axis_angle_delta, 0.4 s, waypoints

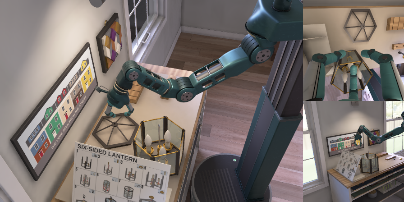R 666 53 1141, 5 -21 -98, -83 -55 7, 45, tips 0 -31 152, 26 15 152, -27 15 152. Base. Camera 580 963 2116, -4 -70 -71, -100 9 -3

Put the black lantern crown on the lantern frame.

position: 4.3 -11.5 6.8; rotation: 0.95 0.30 0.04 8.6; gripper: 4.5; thumb: 0.0 0.0 0.0; index: 0.0 0.0 0.0; middle: 0.0 0.0 0.0
base: 0.0 0.0 0.0
